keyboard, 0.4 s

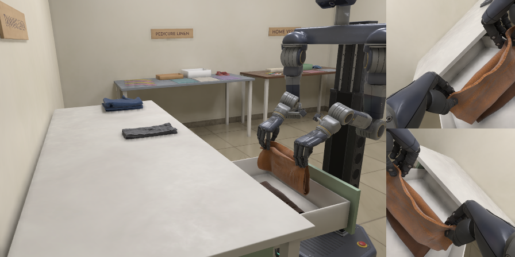R 322 468 1264, -14 99 -6, -79 -15 -59, 4, tips 12 32 124, 22 51 126, 4 51 128, -13 48 122, -27 49 109. L 404 468 1077, -14 99 -6, 97 15 18, 0, tips 19 -38 124, 22 -55 127, 3 -51 127, -13 -48 122, -27 -49 109. Base. Camera 1301, -1 28 96, 100 3 0

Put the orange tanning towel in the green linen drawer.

R> d9 f35 w4 i1 e2 l2 x4 L> d3 f35 w1 i1 e2 l2 x1
